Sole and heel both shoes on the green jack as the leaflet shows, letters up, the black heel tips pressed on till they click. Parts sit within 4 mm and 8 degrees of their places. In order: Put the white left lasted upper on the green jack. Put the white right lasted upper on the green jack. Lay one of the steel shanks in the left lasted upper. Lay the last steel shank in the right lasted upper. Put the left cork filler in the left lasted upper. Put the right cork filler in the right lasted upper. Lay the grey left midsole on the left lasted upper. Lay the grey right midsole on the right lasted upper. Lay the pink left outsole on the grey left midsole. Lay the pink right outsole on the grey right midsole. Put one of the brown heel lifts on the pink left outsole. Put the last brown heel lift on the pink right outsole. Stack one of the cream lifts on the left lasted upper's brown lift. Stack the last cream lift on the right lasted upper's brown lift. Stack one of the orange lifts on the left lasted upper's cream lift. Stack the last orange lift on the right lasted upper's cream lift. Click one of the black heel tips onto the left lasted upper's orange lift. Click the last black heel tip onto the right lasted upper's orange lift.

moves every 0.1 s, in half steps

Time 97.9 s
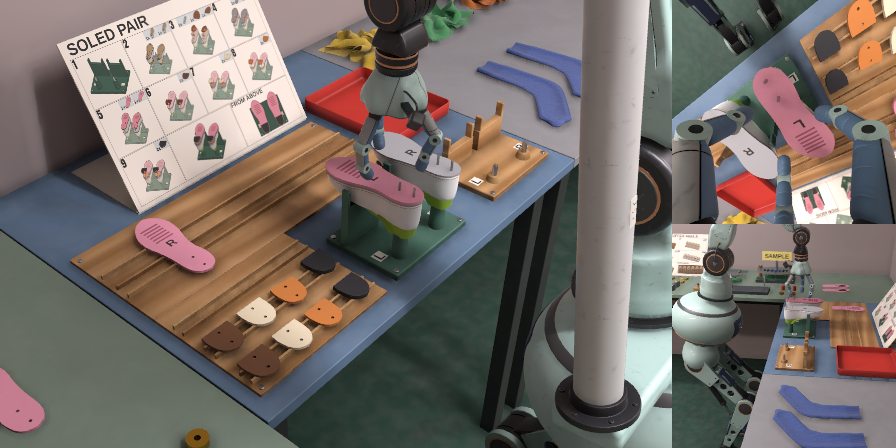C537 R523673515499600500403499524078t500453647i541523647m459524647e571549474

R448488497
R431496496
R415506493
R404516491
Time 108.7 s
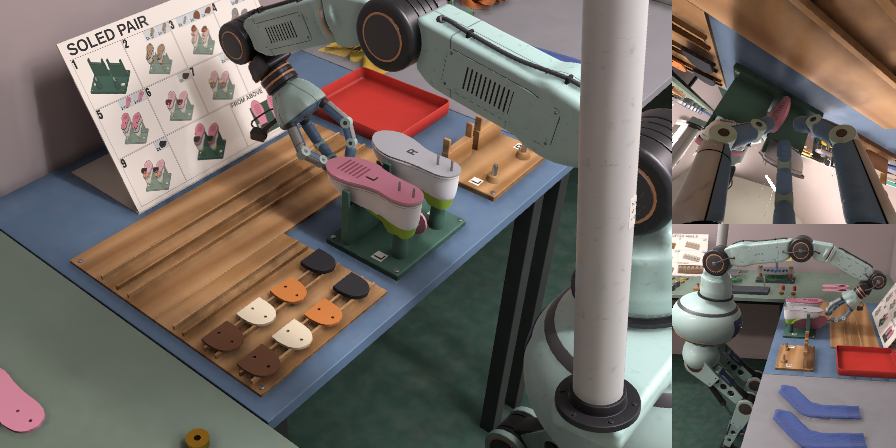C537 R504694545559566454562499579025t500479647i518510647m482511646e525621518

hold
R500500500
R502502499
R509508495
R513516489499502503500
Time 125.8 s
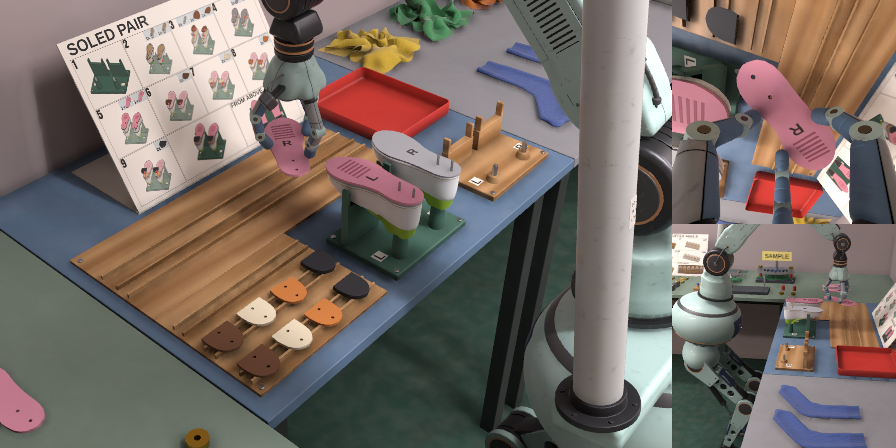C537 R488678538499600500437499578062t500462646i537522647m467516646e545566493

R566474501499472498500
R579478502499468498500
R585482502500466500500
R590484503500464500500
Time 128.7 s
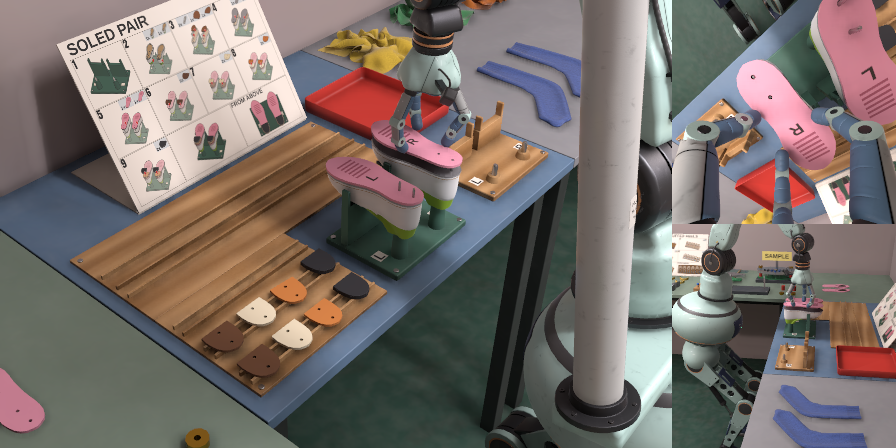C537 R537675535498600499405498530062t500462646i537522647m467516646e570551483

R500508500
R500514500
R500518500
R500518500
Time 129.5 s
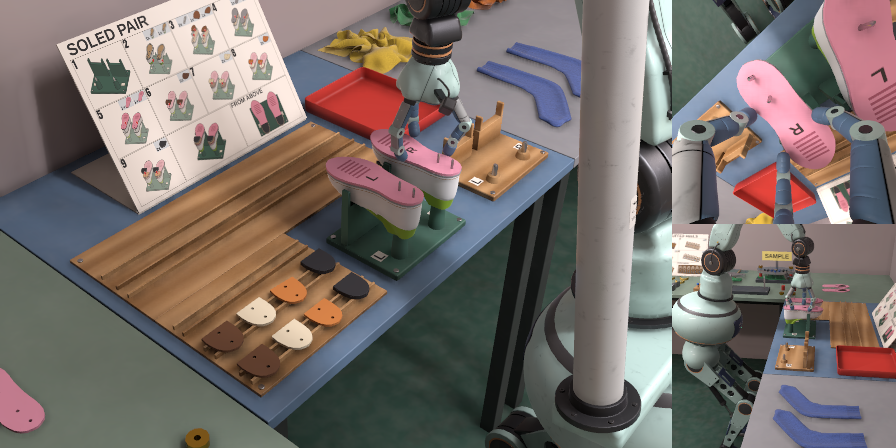C537 R537679535498600499405498530069t500457646i538522647m464520646e568552485

Rt500494500i505503500
Ri502501500m497502500
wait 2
R500498500
R500492500
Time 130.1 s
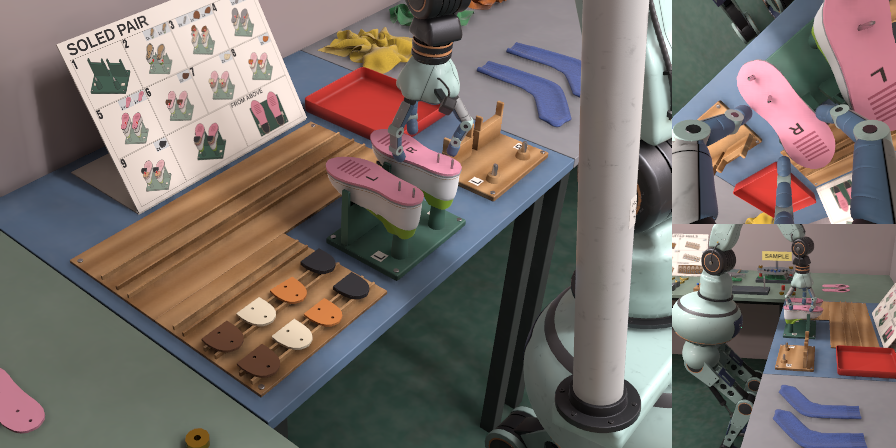C537 R537679536498600499405498530081t500451646i542524647m458525647e568552485

R499474498
R496458495t500506500i495497500m505497500
R487462486498498501500t500512500i490494500m510494500
R476474474500494500500t500512500i490494500m510494500
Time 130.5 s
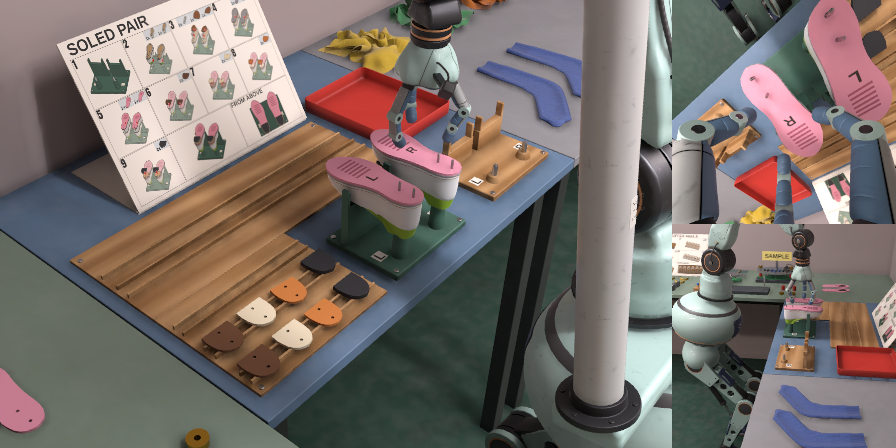C537 R536672534497600499404498529072t500457646i538522647m461522647e571550480

R467484467500492500500t500512500i489494500m511494500
R460492457500490500500t500501500i498499499m502499499
R446498442500486500500t500505499i493496498m507496498
R433500428500484500500t500501500i498499500m502499500
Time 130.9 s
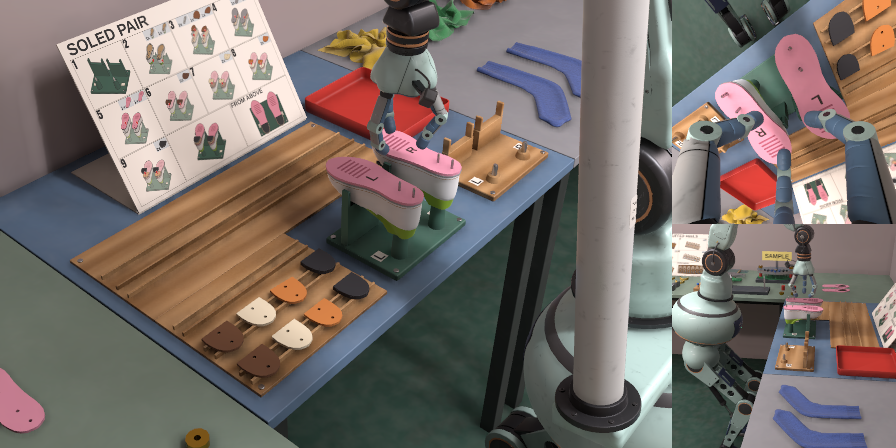C537 R525670522498600500402498520051t500466646i529516646m471517646e571549476

R427500424500484500500t500505499i494497499m506497499
R426502420498482501500t500503501i498499501m502499501
R426508420498482501500t500502500i497499500m503498500
R427514422500482500500t500501501i500500501m500500501
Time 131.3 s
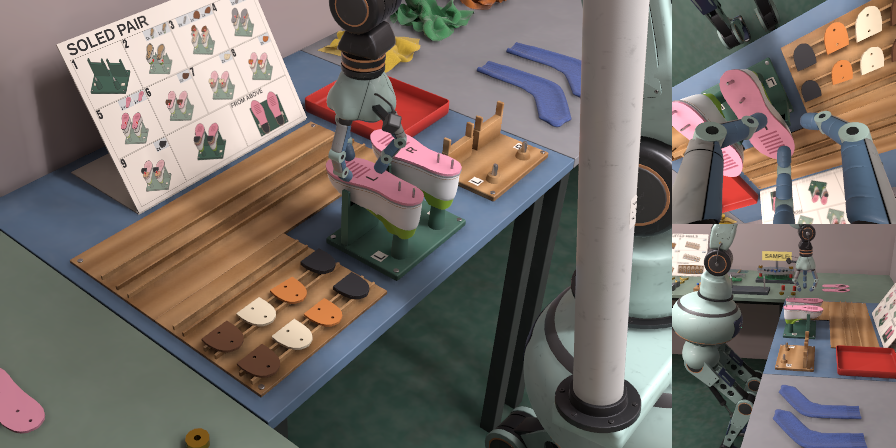C537 R511670508499600500400499509044t500470646i526515646m474515646e567550474

R427524422500482500500t500503499i496498499m504498499
R429534423498482501500t500500501i501500500m499500500
R430544427498482501500t500499500m499500500
R430550427498482501500
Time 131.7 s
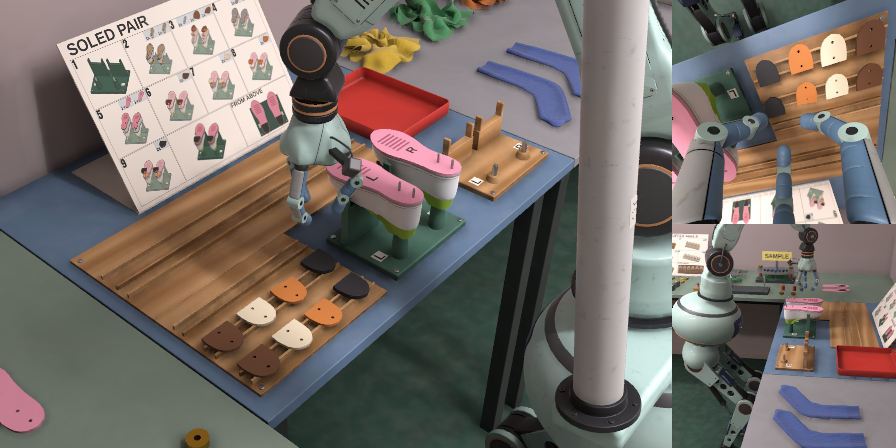C537 R494678489500600500400500493043t500470647i525515646m474515646e556554474

R434550430498482501500
R434552430498482501500
R434554430499482503500
R433554428501482502500
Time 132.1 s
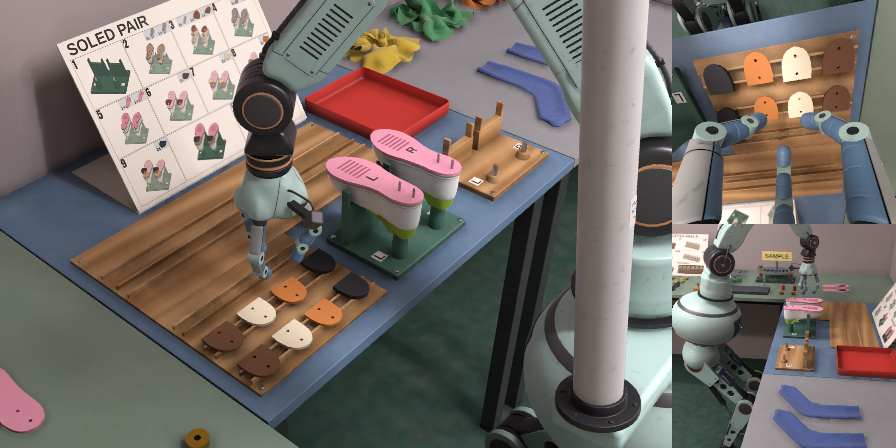C537 R480690474500600500402500480044t500470646i526515646m474515646e541562471

R433552428500482500500
R435552429498482501500
R444544441498484501500
R457534454501488502500
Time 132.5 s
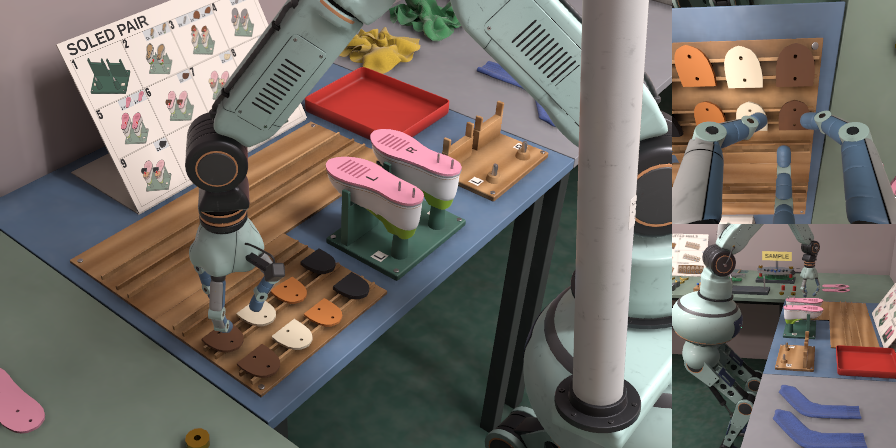C537 R467700460501600500405501468044t500470646i526515646m474515646e527572465

R477518476501494502500
R493506492
hold
R501500502498500501500
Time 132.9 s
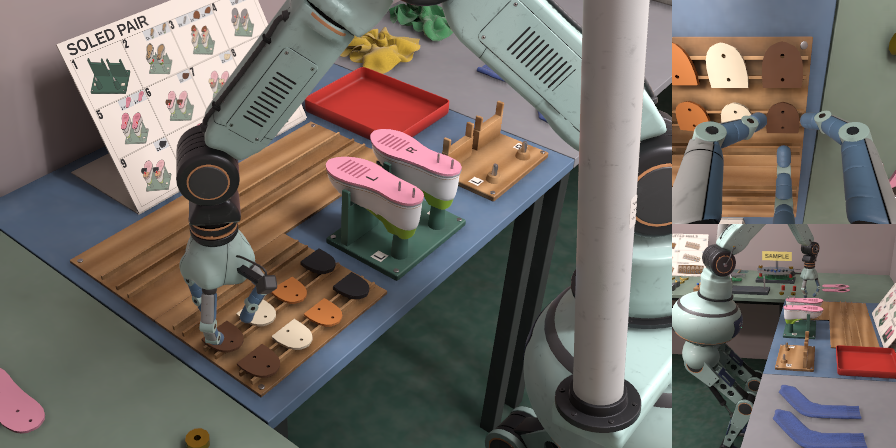C537 R465701458500600501406500466044t500470646i526515646m474515646e524575463

hold
R500500500
R500502500
R498516501
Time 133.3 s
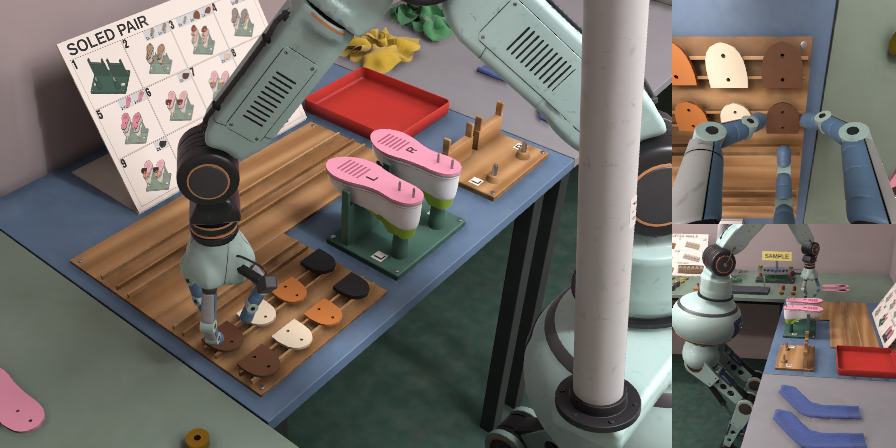C537 R465701458500600500406500466044t500470646i526515646m474515646e524575463

R497530503
R499532503
R501524502
R500514500
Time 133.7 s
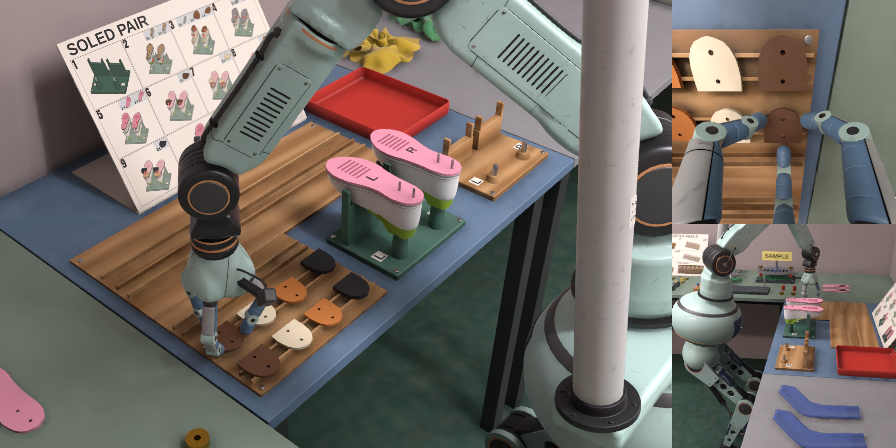C537 R465707458500600500406500466044t500470646i526515646m474515646e521578464

R500506500
hold
Rt500506500i496498500m505498500
Rt500512500i490495500m510495500
Rt500512500m510494500
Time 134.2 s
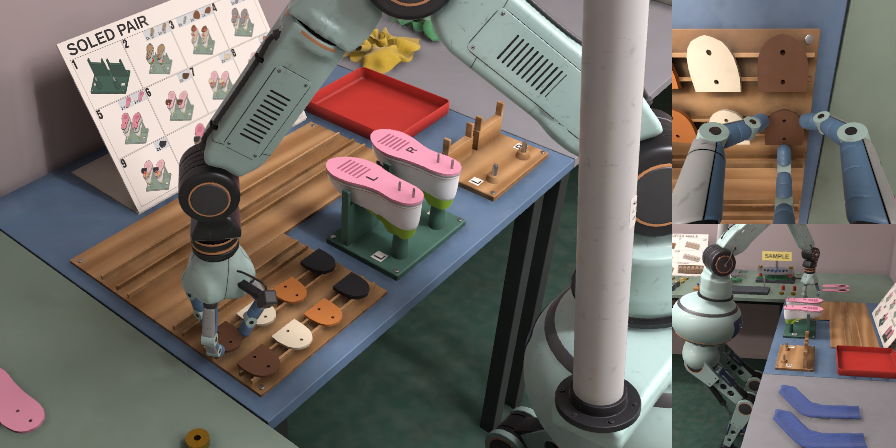C537 R465708458500600500406500466039t500473647i524514647m476514647e521579464

Rt500501499i498499499m502498499
Rt500505497i492495496m508495496
hold
R502500499
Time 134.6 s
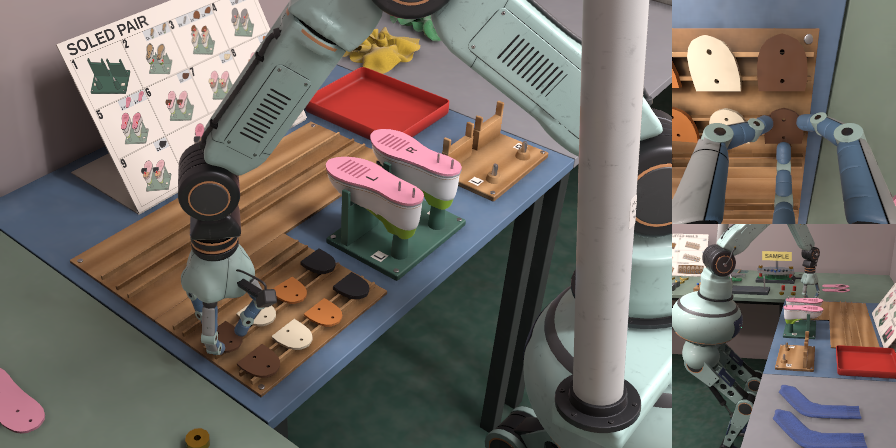C537 R465707458500600500406500466033t500477646i522513646m479512647e521578464

R503486501
R506470504
R522460516
R542456530
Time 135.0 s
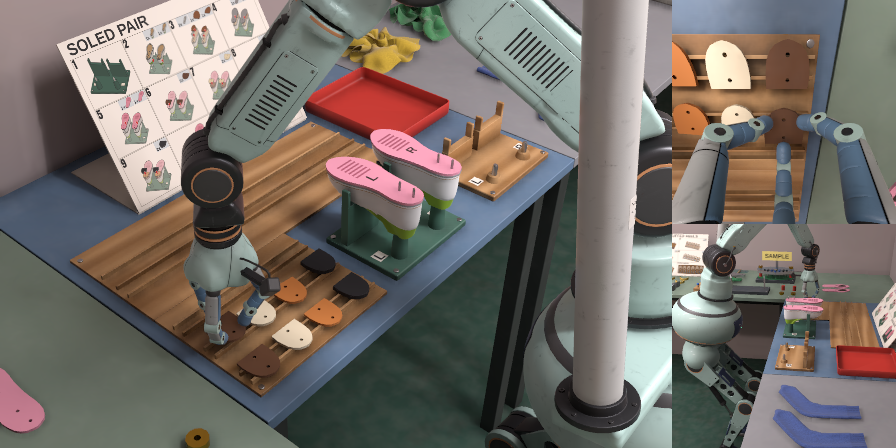C537 R467702460500600500406500466033t500477646i522512646m479512647e525574464

R559456543
R571454552
R573454553
R573454553
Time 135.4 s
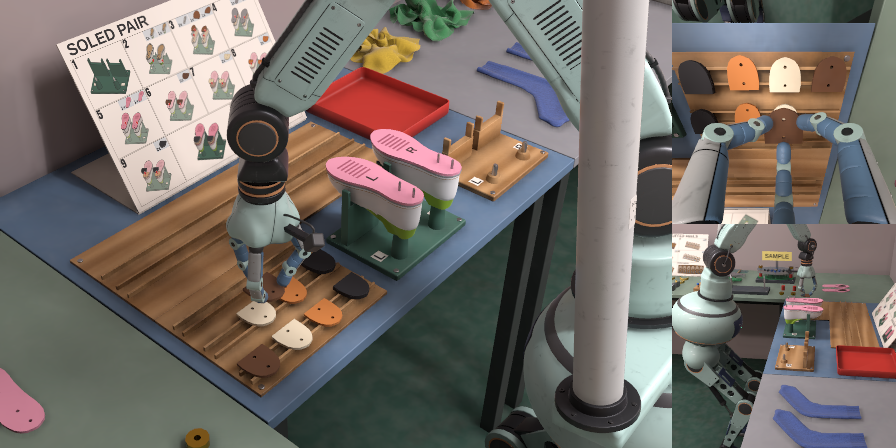C537 R481692470499600500406499466033t500477646i522512646m479512647e538563469

R573456553
R574454555
R573456553
R573456553
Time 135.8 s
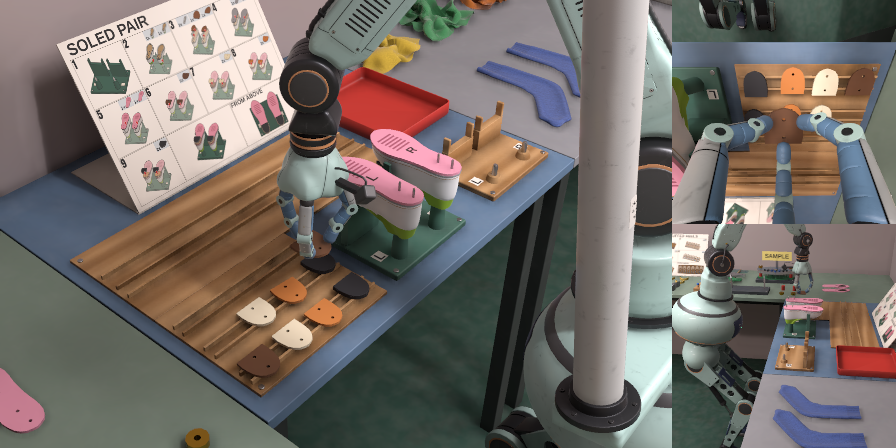C537 R497682482499600500406499466033t500477646i522512646m479512647e554554472

R573456553
R573458553
R576460556
R577466558
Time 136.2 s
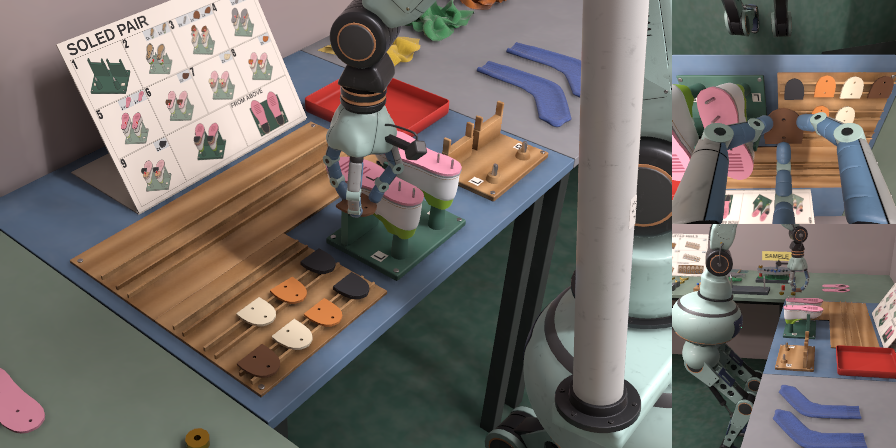C537 R513673493499600499406499466033t500477646i522512646m479512647e570548471

R574478555
R568490551501498497500
R549504538
R531514523
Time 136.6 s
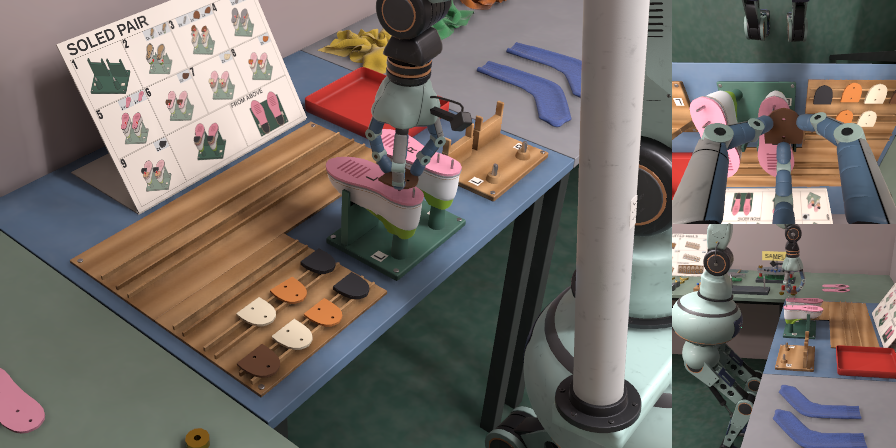C537 R527671503499600499406499466032t500477646i522512646m479512647e577546468

R512510511
R503504503
hold
R500500500
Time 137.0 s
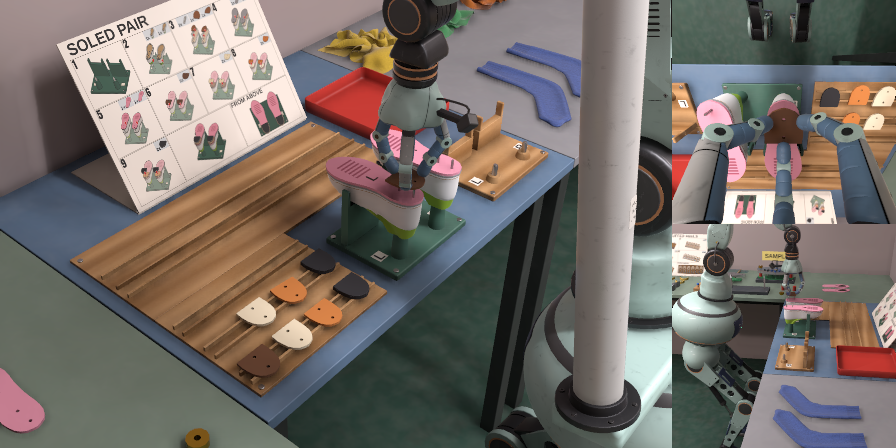C537 R529672505500600500406500466032t500477646i522512646m479512647e577546469

hold
hold
R501504502500502500500
R501510502501504502500
R501510502
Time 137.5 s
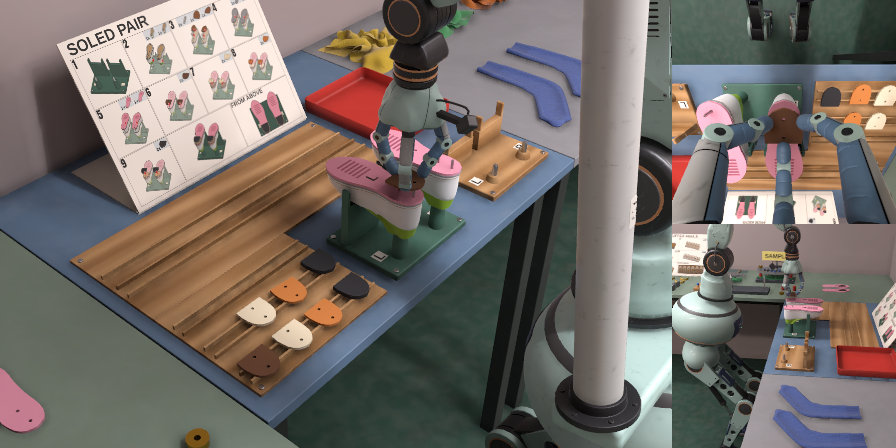C537 R529673505500600500406500467032t500477646i522512646m479512647e576547469

R500506500500500500500
R500508500
R500510500
hold
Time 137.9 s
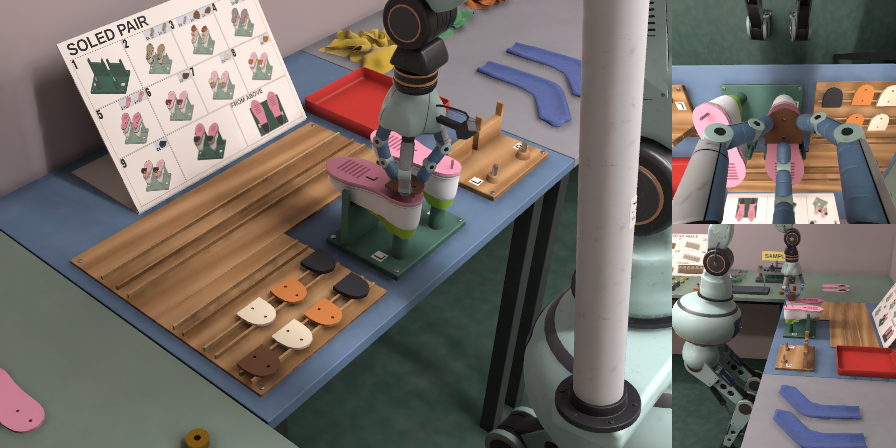C537 R529675505500600500406500467032t500477646i522512646m479512647e575547470

hold
hold
R500512500
R500522500
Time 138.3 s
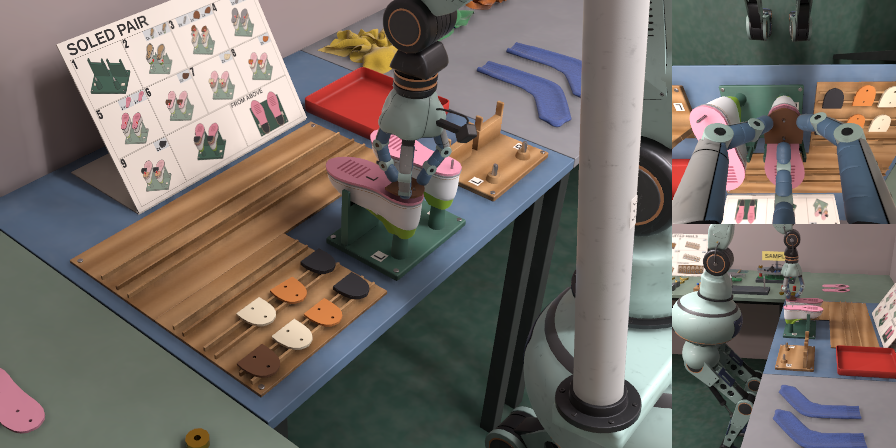C537 R529676505500600500406500467032t500477646i522512646m479512647e574547471

R500516500t500503499i494497498m505497498
Rt500497500i500500499m500501499
Rt500493500i503502500m496503500
Ri504503500m495503500
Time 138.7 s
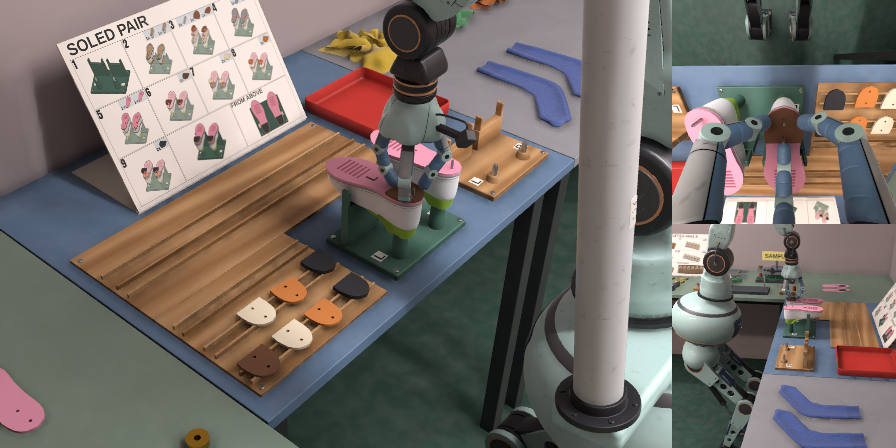C537 R529678505500600500406500467038t500473646i523513646m477513646e573548472

hold
hold
R500498500
R500492500
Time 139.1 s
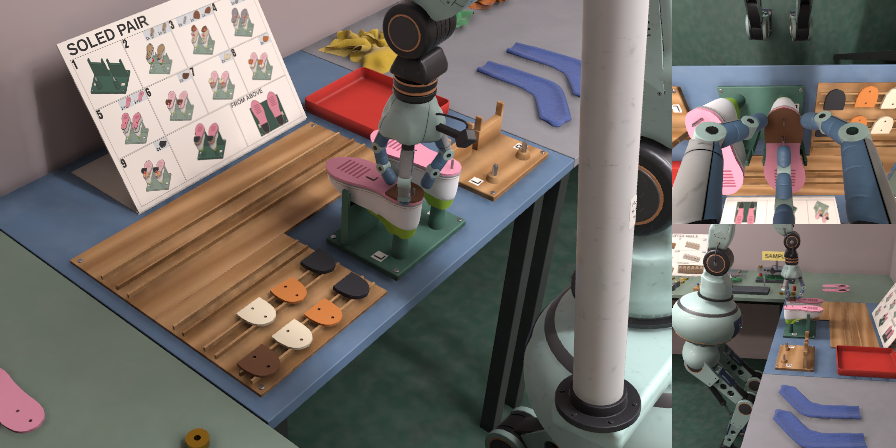C537 R529678505500600500406500467044t500470646i526515646m474515646e573548472

R497478499
R496464495
R488466485
R476478472
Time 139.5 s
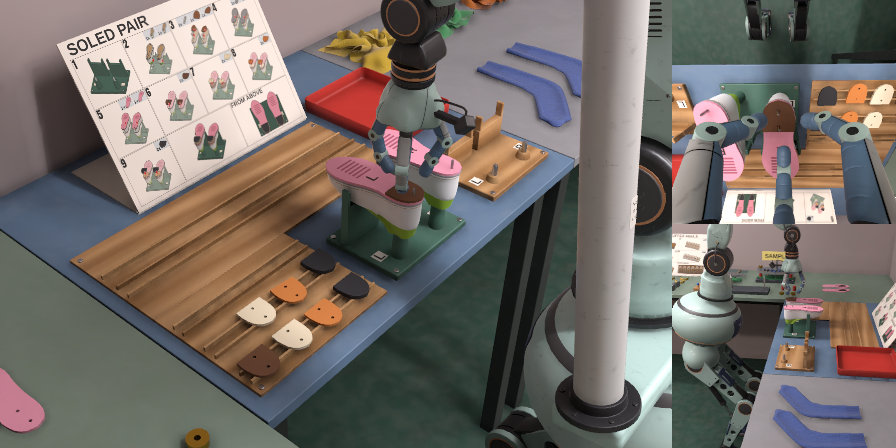C537 R527671503500600500406500467044t500470646i526515646m474515646e577546468

R465490461
R459498455
R451508445
R444520437
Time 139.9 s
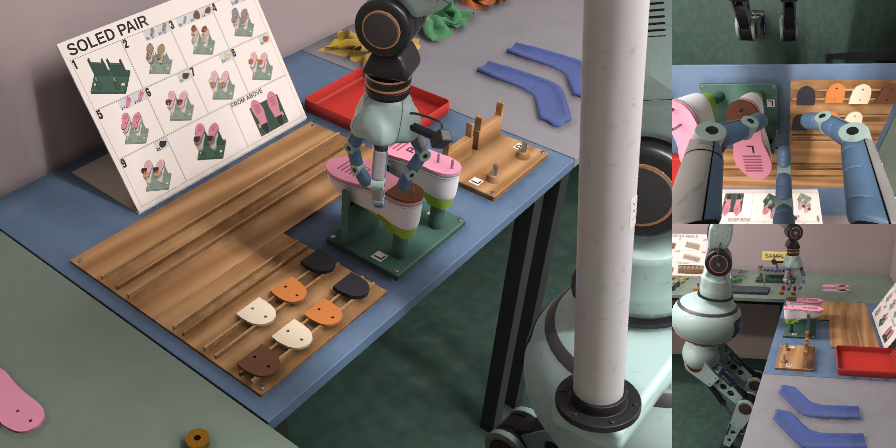C537 R518672492500600501406500467044t500470646i526515646m474515646e575547469

R440532430
R437540429
R438544430
R440548430
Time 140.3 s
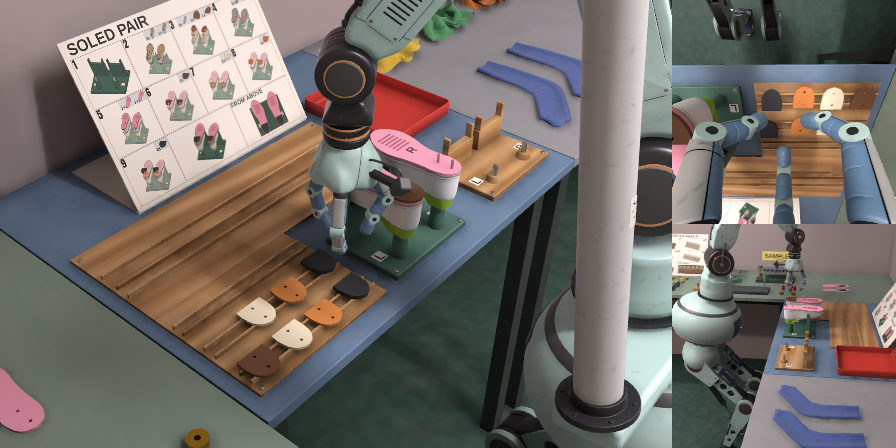C537 R506679479501600501406501467044t500470646i526515646m474515646e562550470

R440548430
R441548432
R438548430
R438548430498498501500
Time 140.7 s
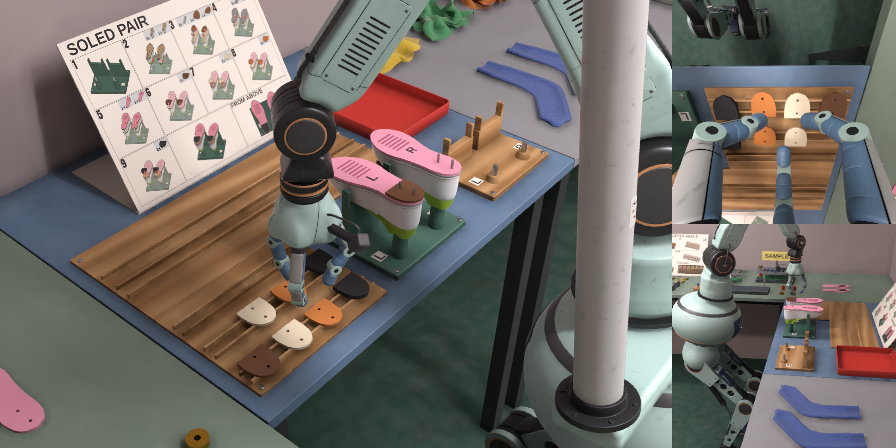C537 R493689464500600501406501467044t500470646i526515646m474515646e546558467

R440548430
R442548431
R451540443
R462530456
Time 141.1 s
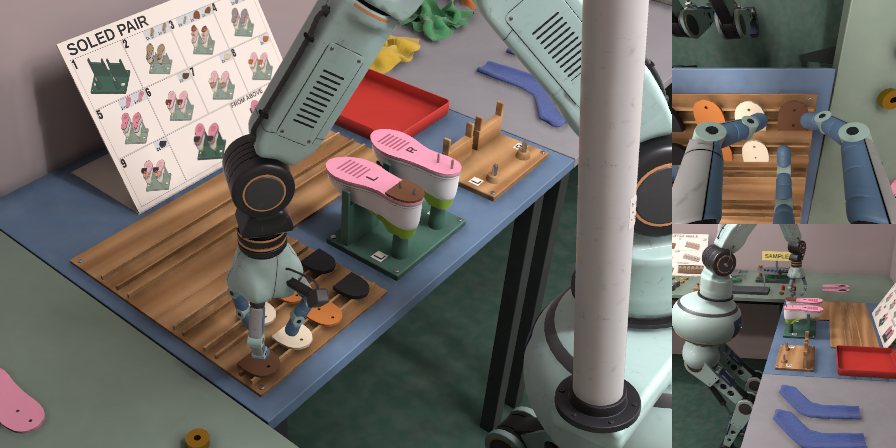C537 R480700448501600500406501466044t500470646i526515646m474515646e532567460

R480516477
hold
R500500500
hold
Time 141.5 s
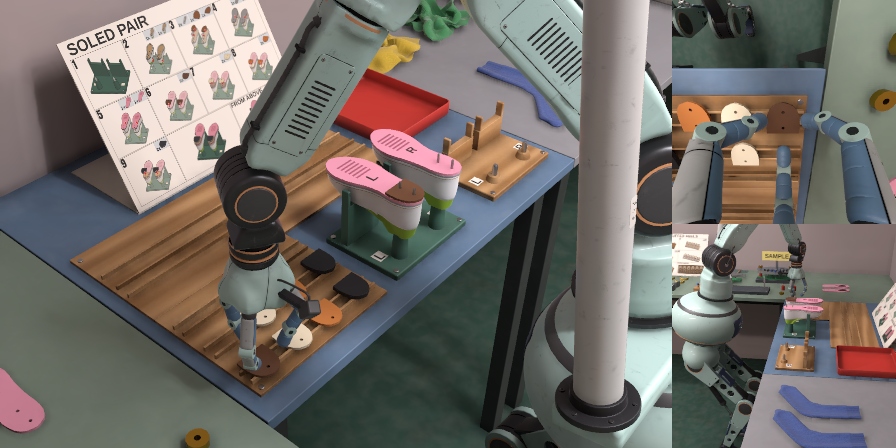C537 R478701446500600500406500466044t500470646i526515646m474515646e529569459

R500504500
R499516503
R497528503
R497530503
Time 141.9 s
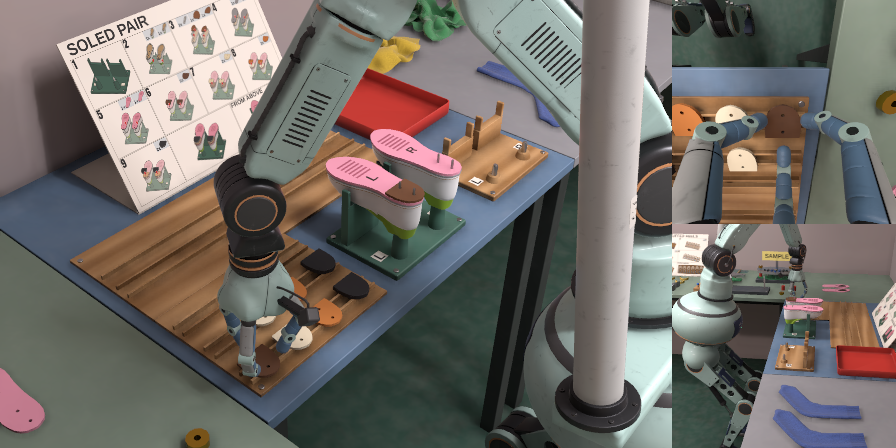C537 R478705447500600500406500466044t500470646i526515646m474515646e527571459

R499526503
R500514500
hold
hold
Rt500505500i495497500m505497500
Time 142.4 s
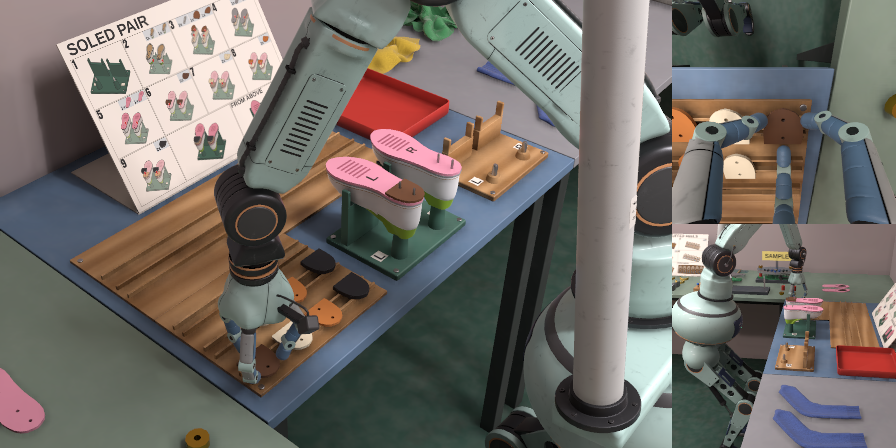C537 R478708447500600500406500466044t500470646i526515646m474515646e525573458

Rt500511500i490494500m510494500
Rt500511500i490494500m510494500
Rt500500499i498499499m502499499
Rt500504498i492495497m508496497
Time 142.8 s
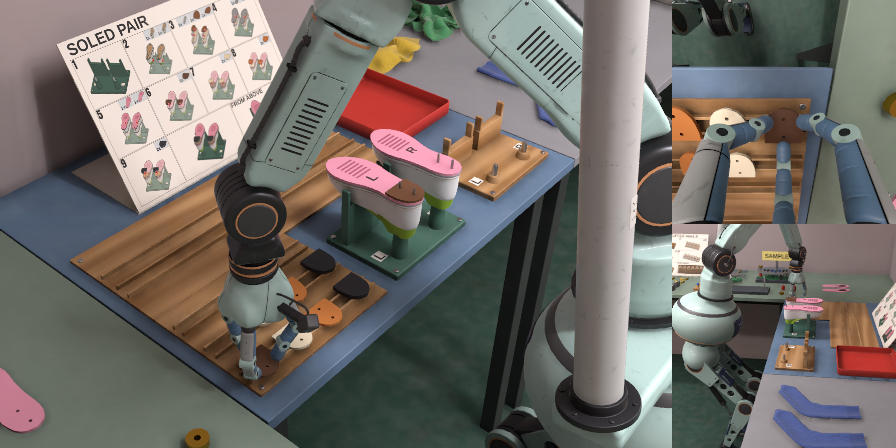C537 R478707447500600500406500466032t500477647i522513648m479512648e526573458

Rt500505498i491495496m509496496
R501502502
R503486503
R507468508t500505498
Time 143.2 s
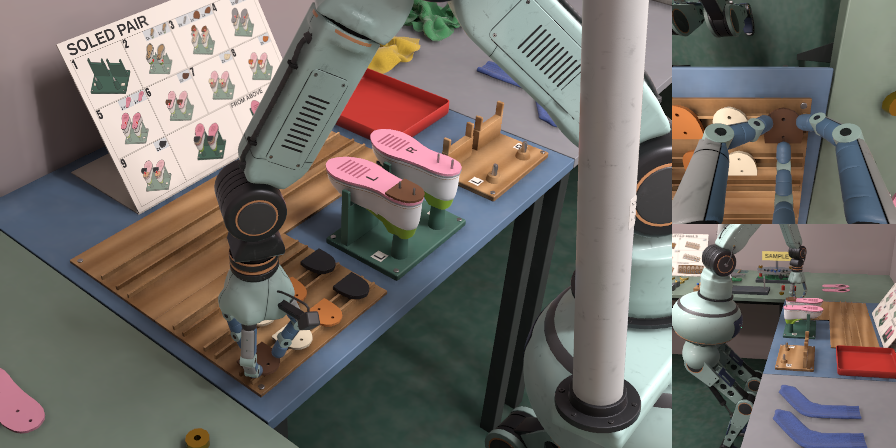C537 R478705447500600500406500466032t500477647i522512647m479512647e526572459

R524452528
R542448549
R556448565
R563448573
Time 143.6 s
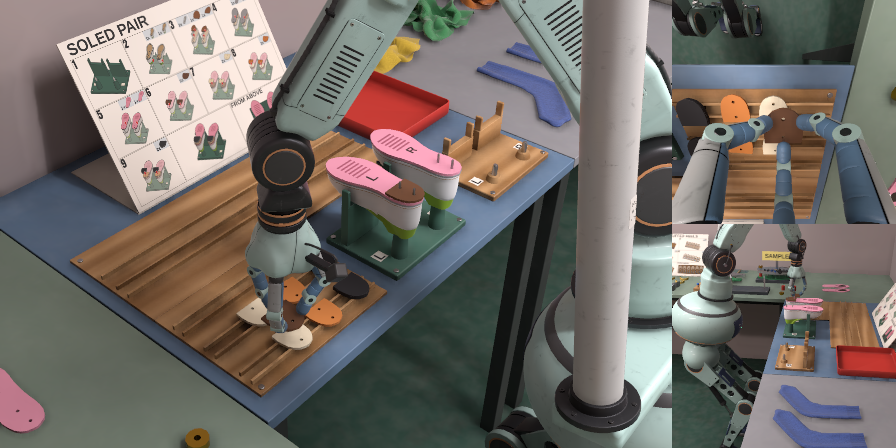C537 R488694459500600500406500466032t500477646i522512647m479512647e538563464

R566448575
R568448576
R567448577
R567448577
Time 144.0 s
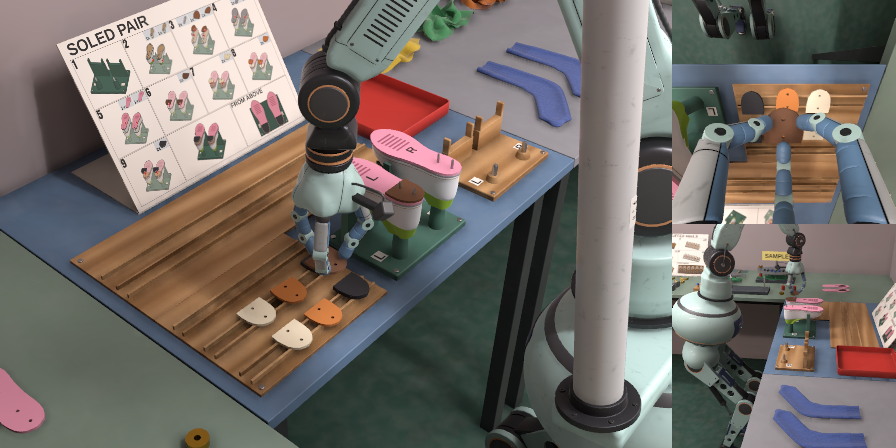C537 R502683475499600499406499466032t500477646i522512647m479512647e555553470

R567448577
R564450575
R567454577
R570460582
